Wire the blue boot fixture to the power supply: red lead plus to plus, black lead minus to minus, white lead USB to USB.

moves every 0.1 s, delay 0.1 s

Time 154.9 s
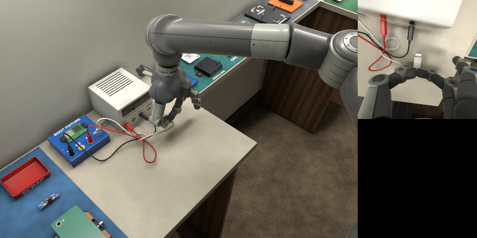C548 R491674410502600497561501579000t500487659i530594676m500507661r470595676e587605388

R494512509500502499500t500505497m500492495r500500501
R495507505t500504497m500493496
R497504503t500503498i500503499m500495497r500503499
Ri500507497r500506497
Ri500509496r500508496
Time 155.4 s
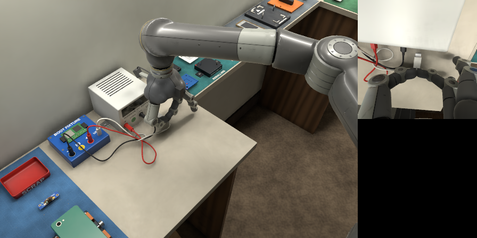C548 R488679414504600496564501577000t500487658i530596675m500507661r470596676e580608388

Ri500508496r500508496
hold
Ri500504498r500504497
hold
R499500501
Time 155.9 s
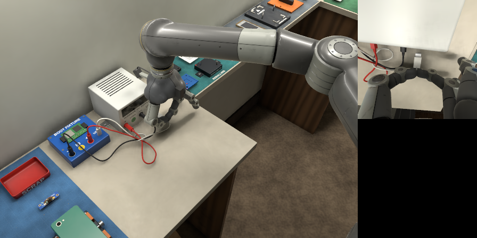C548 R488679414504600496564501577000t500487659i530605671m500507661r470605671e580608388

R497500503501500500500
R494500506502501500500
R491500508503501499500
R489500509503500499500
R491500507
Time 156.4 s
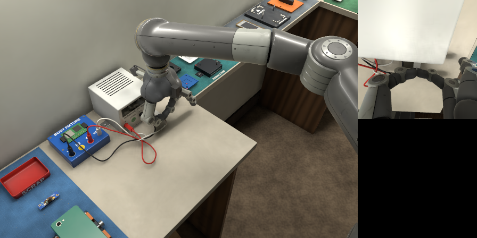C548 R486679416504600498565498576000t500487659i530607670m500507661r470606670e577608387

R495500504501500500500
R498500503
hold
R499500501
Rt500504498i500499501m500494497r500499501
Ri500496502m500493496r500496503
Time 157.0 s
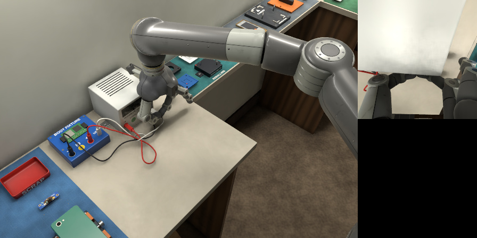C548 R483679419505600500564497576000t500487659i530607670m500507661r470606670e573608386

Rt500505497i500494503r500494504
R499500501t500506496i500496502m500490494
R498500502t500507496i500502499r500501499
R497500503i500506497m500489493r500506496
R495500504t500508495i500507496m500488492r500508495
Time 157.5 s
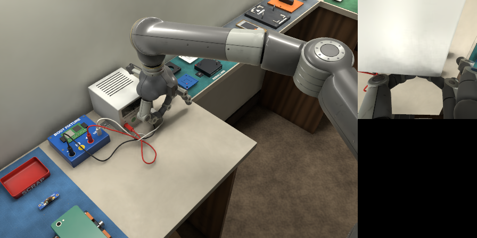C548 R483679419505600500564497576000t500487659i530603672m500507661r470602673e573608386

R494500505i500506496m500487492r500507496
R493500507
R492499508t500507496m500489493
R493500506t500506496i500502499m500490494r500502499
R493500507i500503498m500491494r500502499
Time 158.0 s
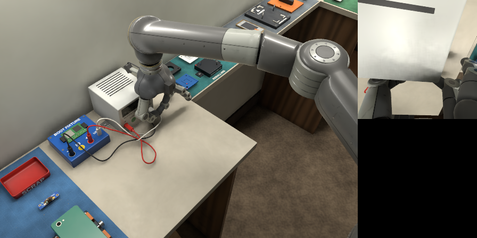C548 R482679420505600500564497577000t500487658i530610668m500507661r470611668e570609386

R493500507
R493500507501501500500t500507496m500489493r500501499
hold
Rt500508495m500488492
Ri500499501m500487492r500499500
R494500505
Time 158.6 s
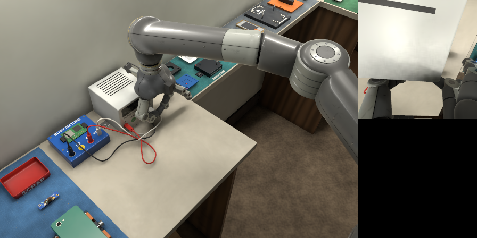C548 R482679420505600501564496577000t500487658i530613666m500507661r470613666e570609386

R496500504t500509495i500498501m500486491r500499501e498502499
R498500502t500510494i500498501m500485490r500499501e499502500
R499500501e501502500
R499500501t500506496i500503498m500490493r500502499
Rt500499498i500510493m500501497r500509493
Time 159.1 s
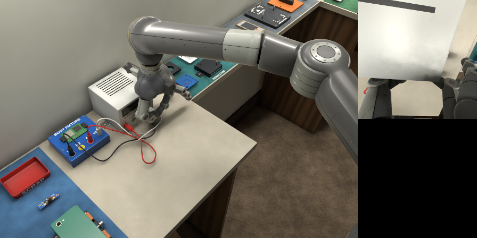C548 R482679420505600501564496576000t500487658i530611668m500507661r470611667e571609386

Rt500495500i500512491m500509499r500513490
Rt500494500i500511491m500510499r500511491
Rt500493500m500511500
Rm500505500
Rm500501500
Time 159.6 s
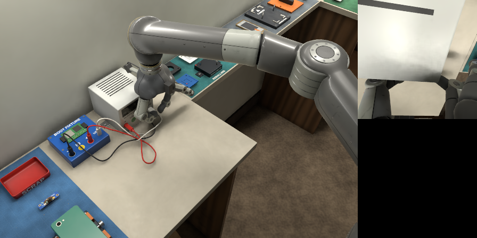C548 R482679421505600501565496576010t500482658i530623658m500516660r470624658e571609386

hold
hold
R501497499t500495501m500504501
R502494498t500485501m500513500
R503488496500502501500t500480504m500521506
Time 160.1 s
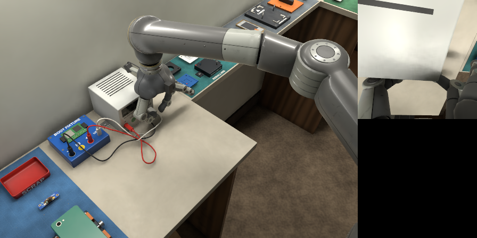C548 R482678420505600501565496576017t500478657i530625657m500519660r470625657e571609386

R503484494501504502500t500482508m500520509
R503479492504509505500
R503477490506514507500
R502476489506521510500e529478500
R500478488506526513500e532479499
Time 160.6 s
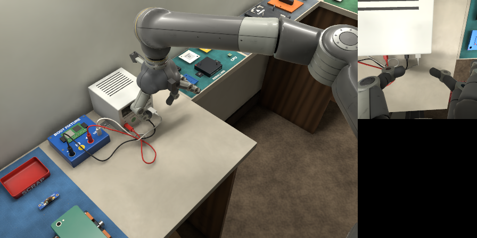C548 R483668416497600508577497563058t500458665i530625657m500540669r470625657e579601386

R499480488506528514500e530479497
R499481487504529515500e526478495
R498483487501529514500t500499500e521479494
R499484487499529514500e516479493
R498485487497530513500
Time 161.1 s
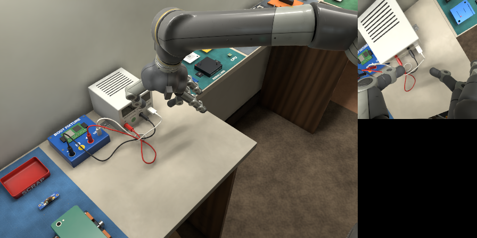C548 R482657410479595522597518514059t500457666i530625657m500540669r470625657e594589384

R498486487494530512500
R497488487493530511500e503478490
R497489487492530510500e500480490
R498490487490530509500e498479488
R498492487489530508500e496478487
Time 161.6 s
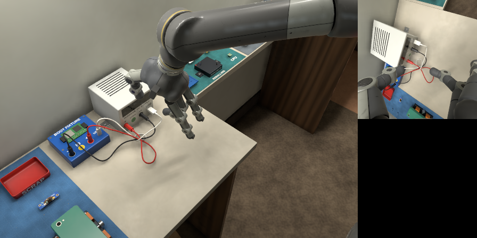C548 R480650402473593526582536456060t500457667i530625657m500540669r470625657e597576379

R497493488490530508500e495479488
R497494488490531508500e494481488
R498497487489531507500
R497498486489530508500
R497500487491530508500e495482486
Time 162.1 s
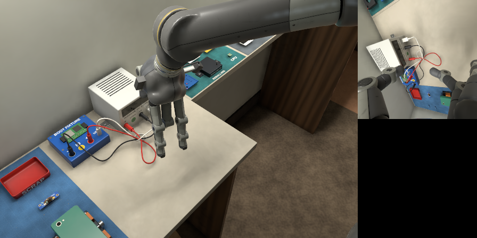C548 R479647396473593523536532413060t500457667i530625657m500540669r470625657e595564371

R498501488492529508500e496484486
R498502489492525508500
R499502491494521507500
R499501494496514505500
R499500496498508503500
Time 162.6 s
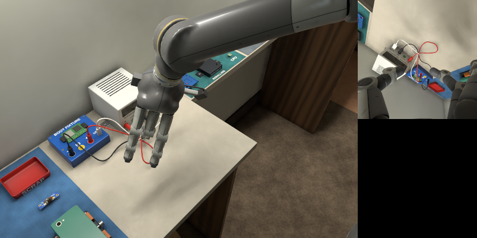C548 R478648390471593524489522403060t500457667i530625657m500540669r470625657e592555363

hold
R500500499
R500500500500500500500
hold
hold
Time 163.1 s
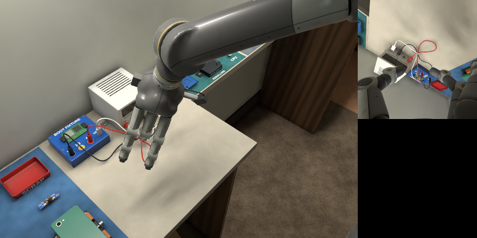C548 R478648389470592525482520404060t500457667i530625657m500540669r470625657e592553362

hold
hold
hold
hold
hold
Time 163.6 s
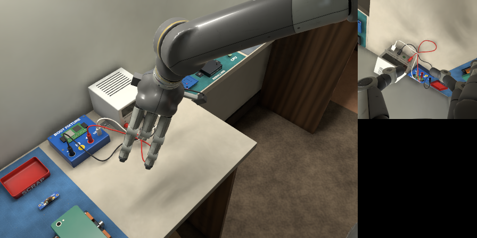C548 R478648389470592525482520404060t500457667i530625657m500540669r470625657e592553362

done
